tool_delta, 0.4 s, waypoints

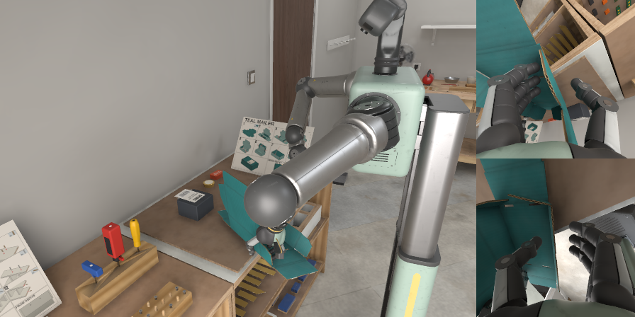R 136 741 1179, -36 91 -21, 80 42 43, 44, tips 0 -32 145, 23 30 146, 0 30 147, -23 30 147. L 57 747 921, -23 91 33, -96 -16 -22, 50, tips 0 35 145, 23 -33 147, 0 -33 147, -23 -33 147. Base. Camera 1654, -1 40 92, 100 3 0

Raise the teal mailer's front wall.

R492495548502500500501t500500500i500500500m500500500r500500500 L501502501500500500499t500499500i500500500m500500500r500500500 B500500500
